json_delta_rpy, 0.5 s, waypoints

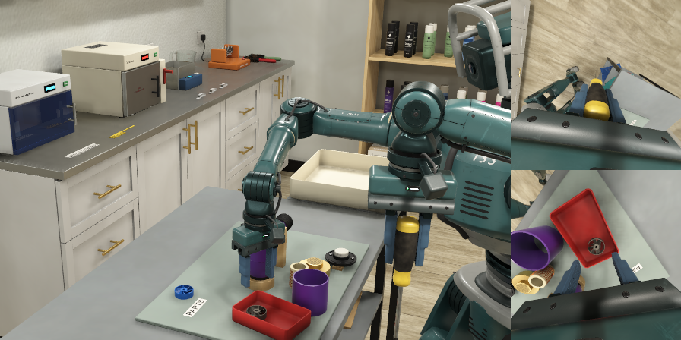R 471 -189 934, 0 0 -100, 94 34 0, 57. L 428 297 1216, 0 1 -100, 88 -47 0, 29. Base. Camera 890 998 1622, -31 -89 -33, -95 32 2

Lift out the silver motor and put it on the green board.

{"right": {"position": {"x": -26.2, "y": -65.4, "z": 101.7}, "rotation": {"roll": 0.0, "pitch": -0.2, "yaw": -27.7}, "grip": 0.46}, "left": {"position": {"x": -0.2, "y": 0.2, "z": -0.6}, "grip": 0.01}}
